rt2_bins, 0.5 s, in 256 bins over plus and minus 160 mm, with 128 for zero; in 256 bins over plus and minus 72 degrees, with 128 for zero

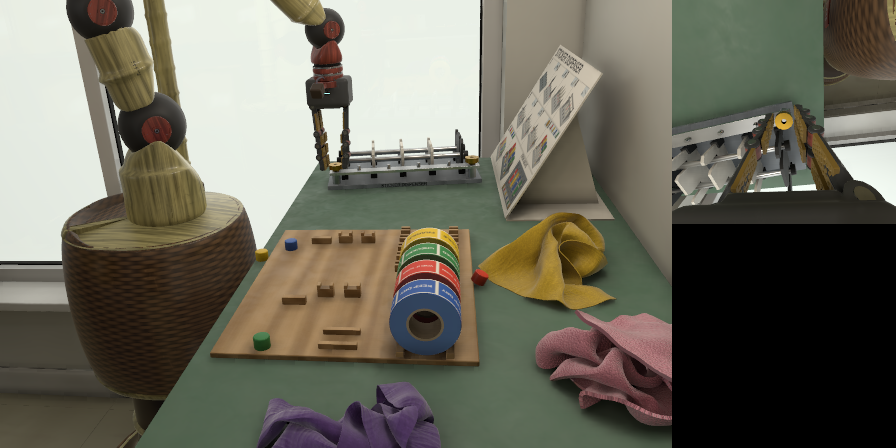R 333 222 70, 0 0 -100, -100 0 0, 33. Camera 690 -1101 450, -25 90 -36, 97 24 -7

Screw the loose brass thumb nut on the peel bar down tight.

0 128 129 128 128 128 154 191
